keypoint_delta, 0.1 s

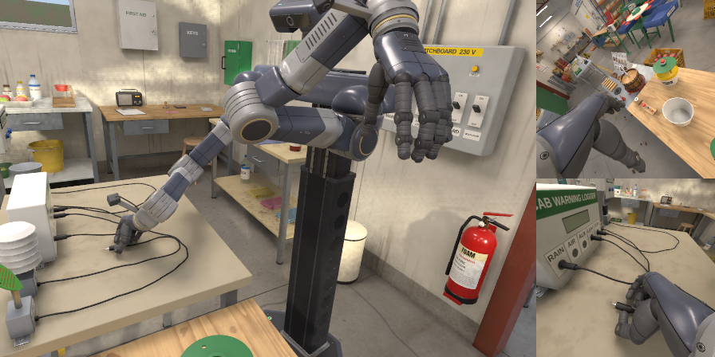R -402 549 803, -46 86 -21, -41 0 91, 13, tips 17 27 106, 17 67 108, 7 44 74, -10 41 66, -22 39 60. L 163 96 426, -2 100 -3, -15 3 99, 96, tips 15 12 123, 21 -106 124, 4 -106 125, -13 -107 122, -28 -104 102. Base. Camera 555, 2 36 93, 100 -7 0

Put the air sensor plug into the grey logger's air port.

R500508500501499496497499504t500500500i500501499m500500500r500500499l500500500 L500500500500500500500500500 B500500500
